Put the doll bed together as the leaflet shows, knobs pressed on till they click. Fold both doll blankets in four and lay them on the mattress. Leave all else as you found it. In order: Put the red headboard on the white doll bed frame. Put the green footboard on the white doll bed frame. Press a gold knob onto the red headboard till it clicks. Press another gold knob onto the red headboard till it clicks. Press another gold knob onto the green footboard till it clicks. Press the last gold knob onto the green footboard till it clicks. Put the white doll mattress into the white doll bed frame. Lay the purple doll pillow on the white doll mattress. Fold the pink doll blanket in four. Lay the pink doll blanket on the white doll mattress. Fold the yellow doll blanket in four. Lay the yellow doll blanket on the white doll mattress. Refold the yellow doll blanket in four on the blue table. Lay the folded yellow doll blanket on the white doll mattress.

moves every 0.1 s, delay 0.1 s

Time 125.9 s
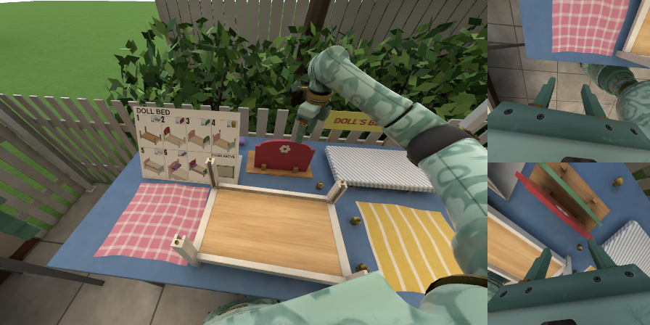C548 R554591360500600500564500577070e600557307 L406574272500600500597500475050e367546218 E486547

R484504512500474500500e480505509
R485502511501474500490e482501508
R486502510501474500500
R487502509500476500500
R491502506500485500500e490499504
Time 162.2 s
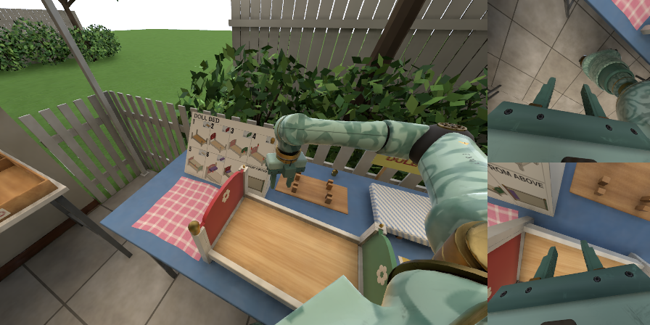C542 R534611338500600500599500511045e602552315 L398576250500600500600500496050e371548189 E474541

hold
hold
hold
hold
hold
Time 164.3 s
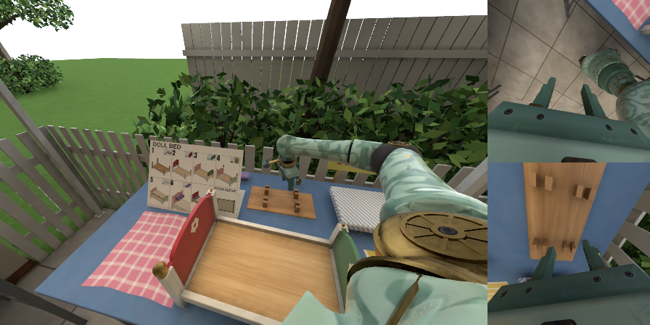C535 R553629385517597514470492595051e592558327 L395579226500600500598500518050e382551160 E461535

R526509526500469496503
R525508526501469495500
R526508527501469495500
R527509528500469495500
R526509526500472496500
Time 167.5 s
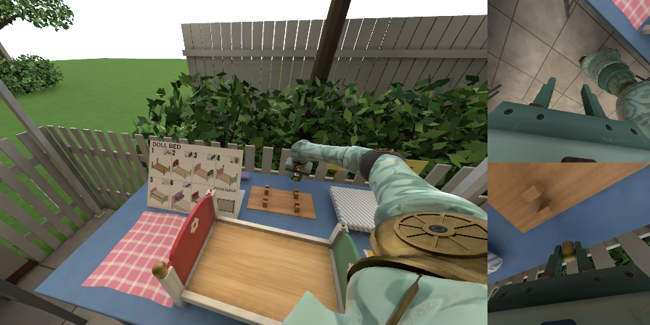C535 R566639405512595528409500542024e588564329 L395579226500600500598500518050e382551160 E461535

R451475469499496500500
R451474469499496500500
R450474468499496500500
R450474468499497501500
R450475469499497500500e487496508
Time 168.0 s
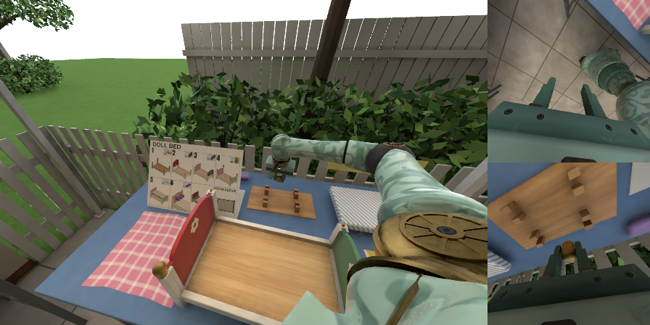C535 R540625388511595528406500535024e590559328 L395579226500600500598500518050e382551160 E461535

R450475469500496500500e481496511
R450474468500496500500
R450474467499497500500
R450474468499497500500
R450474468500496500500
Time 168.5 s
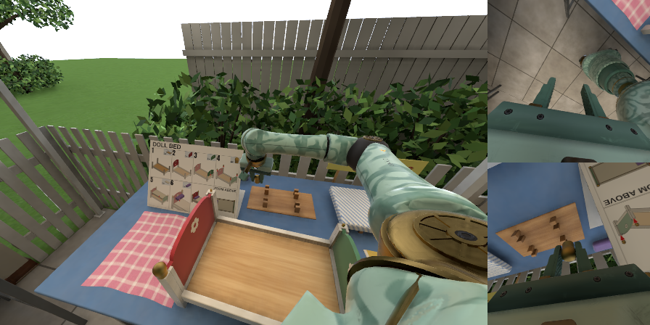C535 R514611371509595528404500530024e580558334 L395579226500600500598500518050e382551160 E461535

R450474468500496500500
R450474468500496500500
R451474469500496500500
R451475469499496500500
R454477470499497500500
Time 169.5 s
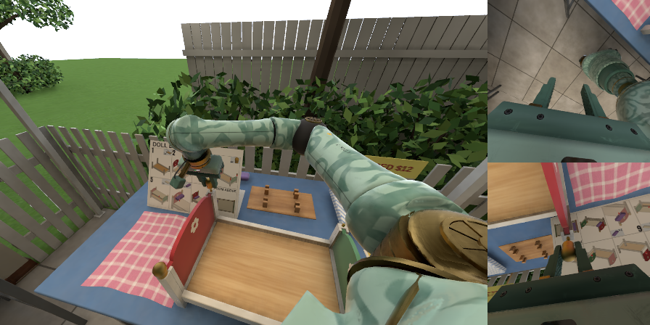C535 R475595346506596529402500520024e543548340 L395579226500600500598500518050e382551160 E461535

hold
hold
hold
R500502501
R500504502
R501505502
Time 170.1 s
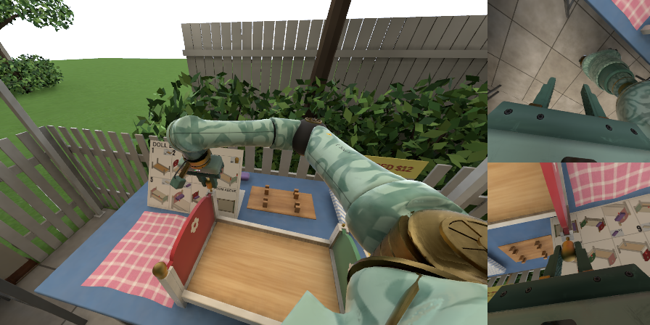C535 R475595346506596529402500520024e543549340 L395579226500600500598500518050e383551160 E461535

R501505501
R501506500
R500506499
R500505499
R500505500
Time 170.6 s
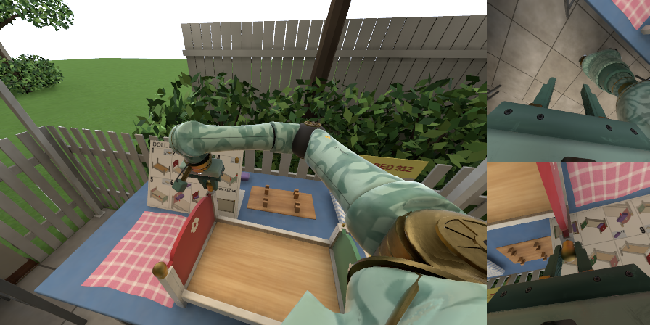C535 R475598347506596529402500520024e543551340 L395579226500600500598500518050e383551160 E461535

R501503500
hold
hold
R500502500
R500505500
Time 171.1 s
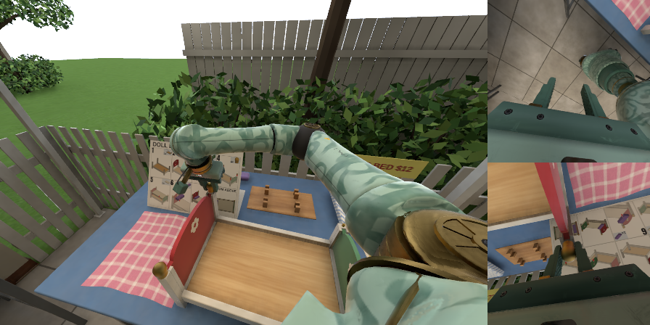C535 R475600347506596529402500520024e543552340 L395579226500600500598500518050e383551160 E461535

R500506500
R501508500
hold
R501508500
hold
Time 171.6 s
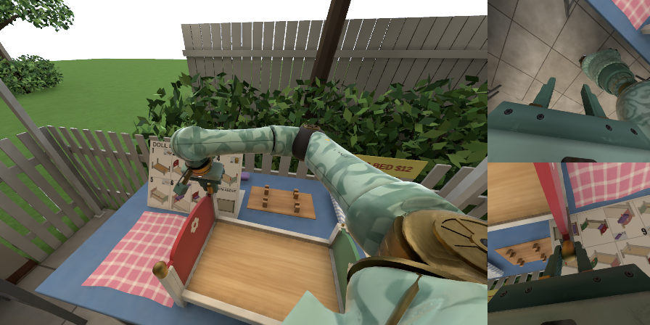C535 R475601347506595530402500520024e543553340 L395579226500600500598500518050e382551161 E461535

hold
R500502500
R500497500
R500496500
hold
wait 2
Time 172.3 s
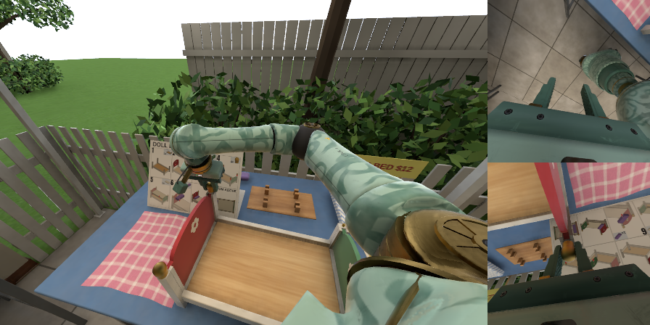C535 R475600347506596529402500520024e543552340 L395579226500600500598500518050e382551160 E461535

R501504500
R501508499
R500510500
R500514500
hold
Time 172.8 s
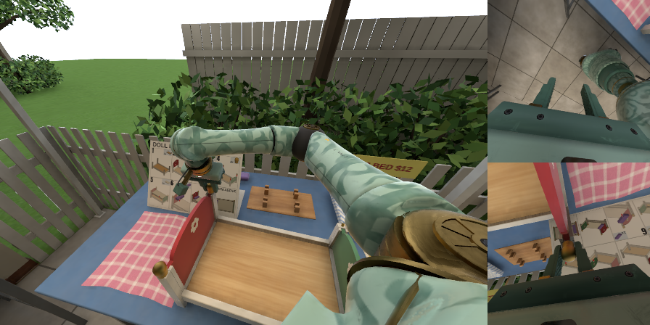C535 R475601347506595530402500520024e543553341 L395579226500600500598500518050e382551161 E461535

R501514500
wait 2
R501509500
R500505500
R500500500
R500497500
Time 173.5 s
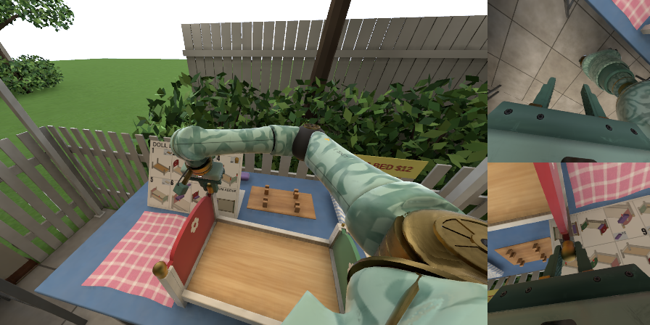C535 R475601347506595529402500520024e543552340 L395579226500600500598500518050e382551160 E461535

R500496500
hold
hold
hold
R501503499
R501506499
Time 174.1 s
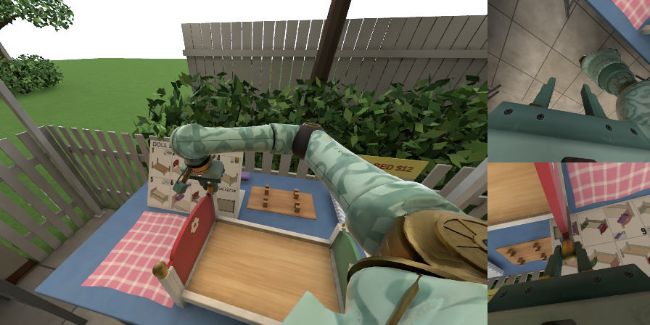C535 R475600347506596529402500520024e543552340 L395579226500600500598500518050e383551160 E461535

R500507500
R500510500
R500514500
R500516500
R501517500
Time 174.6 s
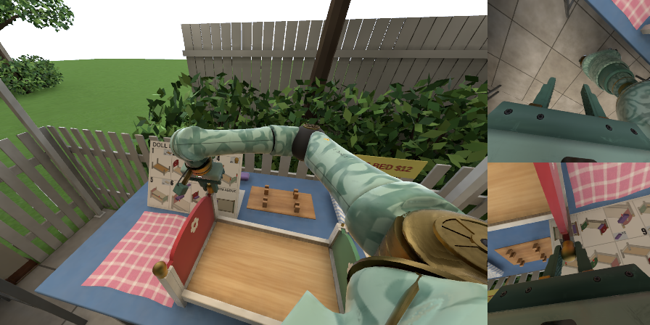C535 R475601347506595530402500520024e543553340 L395579226500600500598500518050e382551161 E461535

hold
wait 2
R500512500
R500507500
R500501500
R500497500
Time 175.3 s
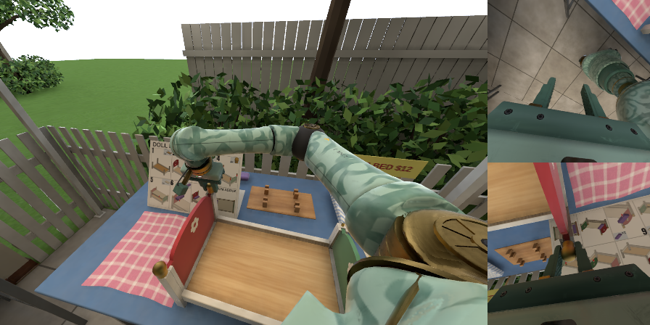C535 R475601347506595530402500520024e543552340 L395579226500600500598500518050e382551161 E461535

R500496500
hold
hold
hold
R501503500
R501507500
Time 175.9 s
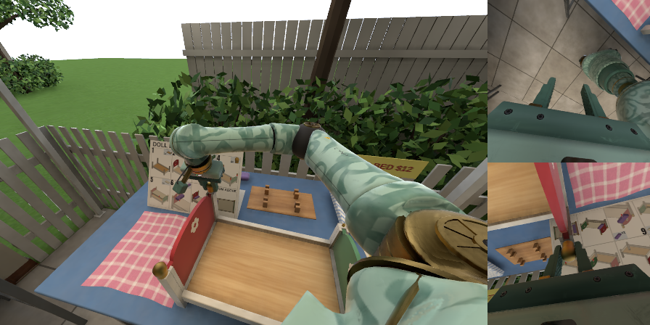C535 R475600347506596529402500520024e543551340 L395579226500600500598500518050e383551160 E461535

R500509500
R500512500
R500516500
R501519500
hold
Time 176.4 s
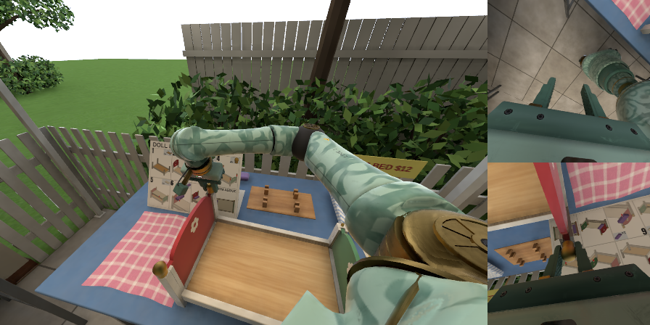C535 R475601347506595530402500520024e543553341 L395579226500600500598500518050e382551161 E461535

R501520500
hold
hold
R501514500
R501508500
R500502500
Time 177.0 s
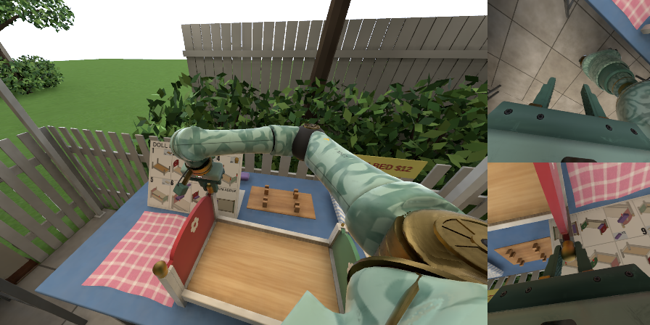C535 R475601347506595530402500520024e543552340 L395579226500600500598500518050e382551161 E461535

R500497500
R500496500
hold
hold
hold
R501495500
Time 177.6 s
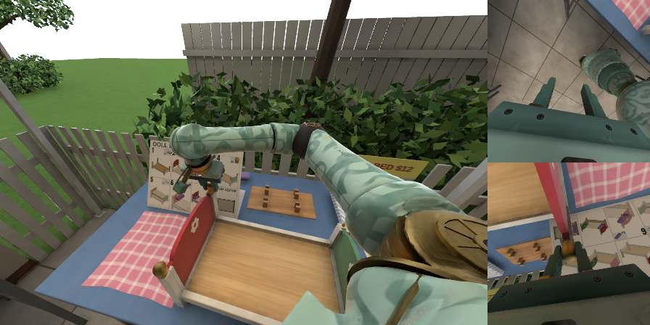C535 R475600347506596529402500520024e543551340 L395579226500600500598500518050e383551160 E461535

R501490499
R500488500
R500490500
R500494500
R500497499
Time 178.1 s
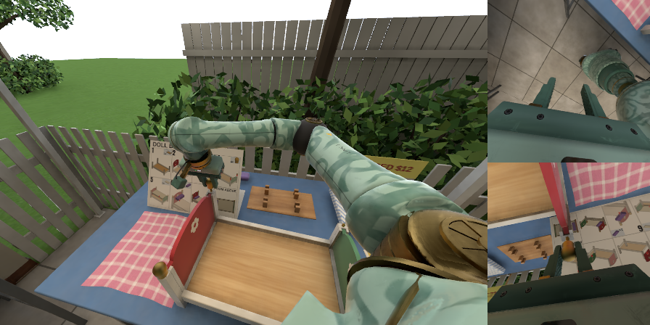C535 R475595347506596529402500520024e543548340 L395579226500600500598500518050e383551160 E461535

hold
hold
hold
R501505500
R501510500
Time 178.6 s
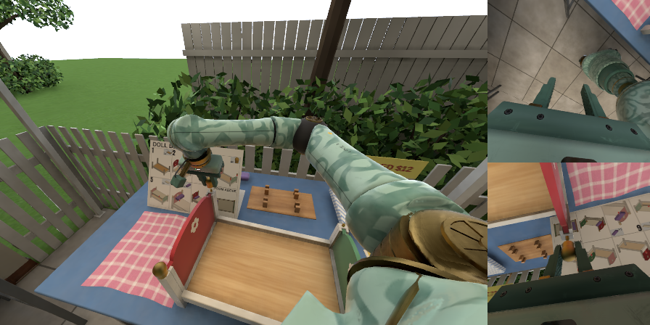C535 R475595347506596529402500520024e543548340 L395579226500600500598500518050e383551160 E461535

R501511500
R500509500
R500508499
R500508499
R501508500
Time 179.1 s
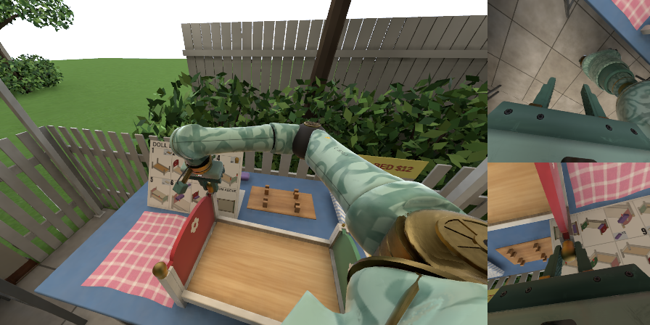C535 R475600347506596529402500520024e543551340 L395579226500600500598500518050e383551160 E461535

R501510500
hold
R501510500
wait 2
R501503500
R501497500
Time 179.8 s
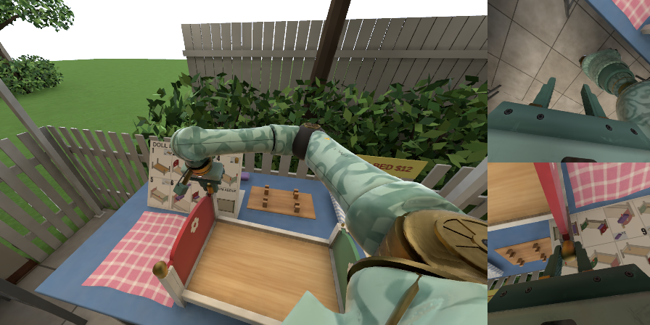C535 R475601347506595530402500520024e543552340 L395579226500600500598500518050e382551161 E461535

R501496500
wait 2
R500499500
hold
R500500499
R500502499500500500511
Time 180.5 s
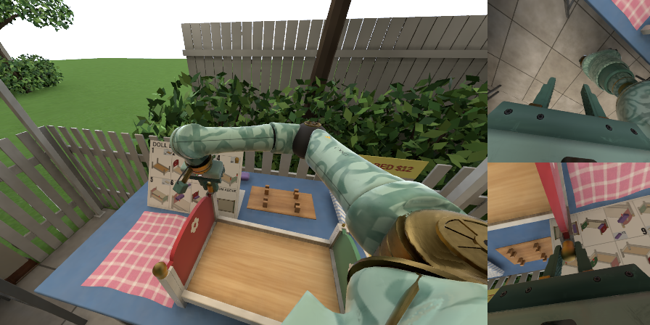C535 R475600347506596529402500520024e543551340 L395579226500600500598500518050e383551160 E461535

hold
hold
hold
hold
hold
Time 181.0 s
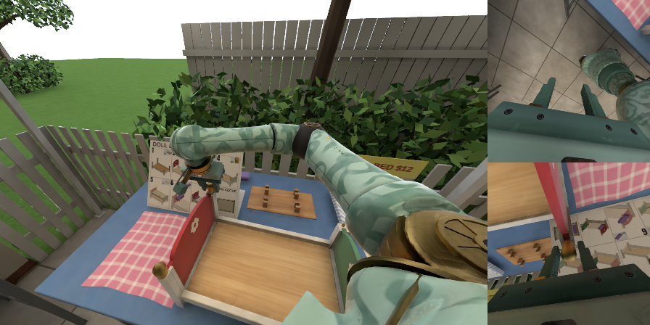C535 R475600347506596529402500520034e543551340 L395579226500600500598500518050e383551160 E461535

hold
R501497500
R501495500500500500465
hold
hold
hold
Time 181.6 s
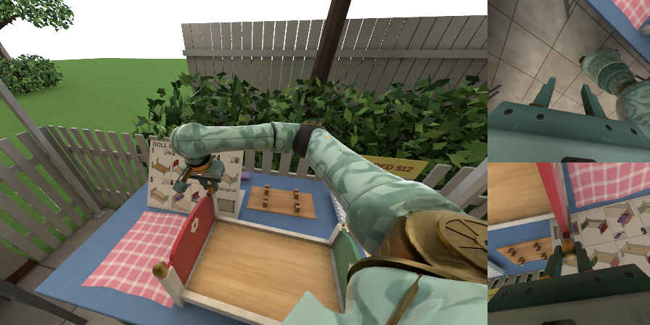C535 R475599347506596529402500520024e543550340 L395579226500600500598500518050e383551160 E461535

hold
hold
R500502500
R500505500
R500508500
R500511500
hold
R501510500
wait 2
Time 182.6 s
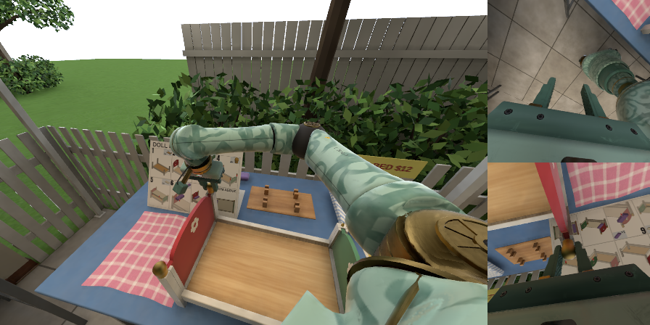C535 R475600347506595530402500520024e543551340 L395579226500600500598500518050e382551161 E461535

R501503500
R501497500e501501500
R500496500
hold
R500496499
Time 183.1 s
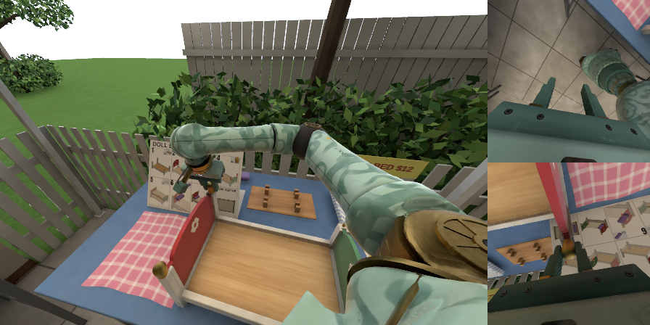C535 R475600347506596529402500520024e543552340 L395579226500600500598500518050e383551160 E461535

hold
R500496499500500500516
R500498499
R501496499500500500520
R505481498
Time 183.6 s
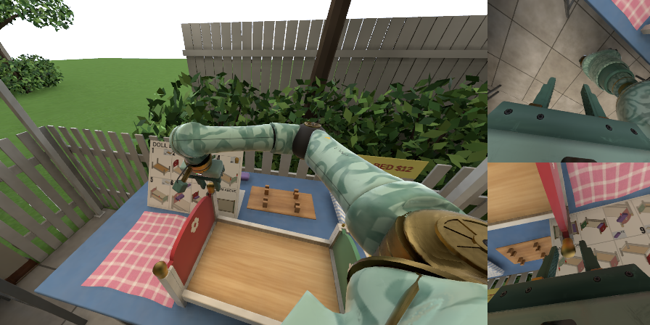C535 R475599347506595529402500520046e543551340 L395579226500600500598500518050e382551160 E461535

R510462496
R525464490
R540478484
R548490482
R546497483
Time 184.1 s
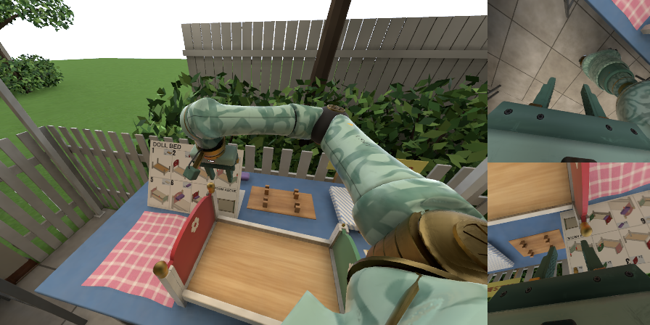C535 R488585342505595530402499520046e553541340 L395579226500600500598500518050e383551160 E461535

R529500488
R511501495
hold
hold
hold
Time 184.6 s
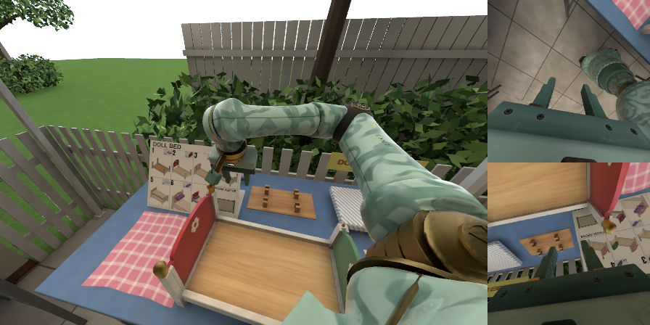C535 R498585338506595529402500520046e565540339 L395579226500600500598500518050e383551160 E461535

B494500493
B483501480
B472502465
B462503452
B454504442
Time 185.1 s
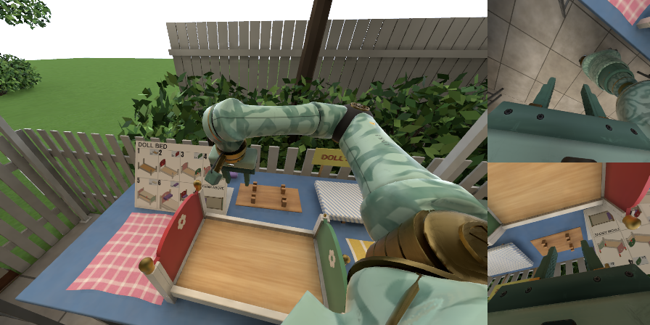C535 R498585338507596529402501520046e561540341 L396579226500600500598500518050e383551159 E461535

B447505434
B443506429
B442506427
B444506429
B448505435
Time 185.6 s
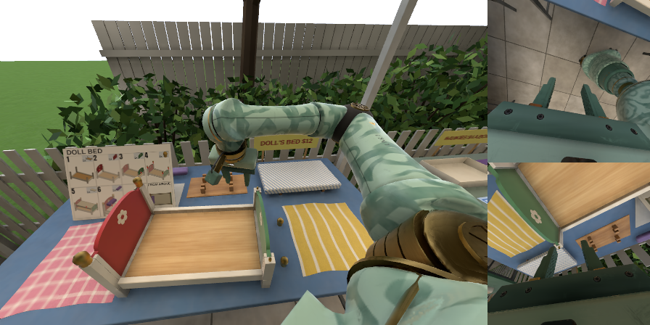C535 R498585338506596529402500520046e564540339 L395579226500600500598500518050e382551160 E461535

B454504443
B462503453
B473502466
B485501481
hold
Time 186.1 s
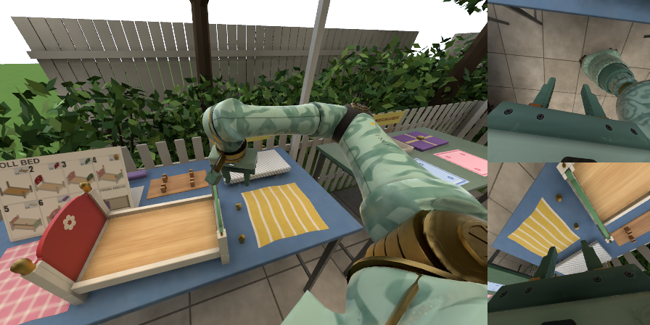C535 R498585338506595529402500520046e564540339 L395579226500600500598500518050e382551161 E461535

hold
hold
hold
hold
hold
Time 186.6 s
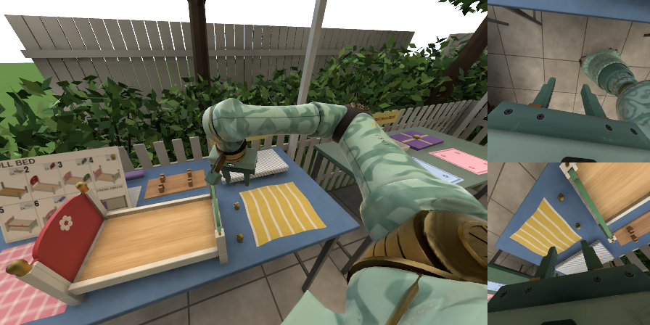C535 R498585338506596529402500520046e564540339 L395579226500600500598500518050e382551160 E461535

hold
R502488493498508502500
R504482487496516503503
R503501488496519504500
R502528494496520504500
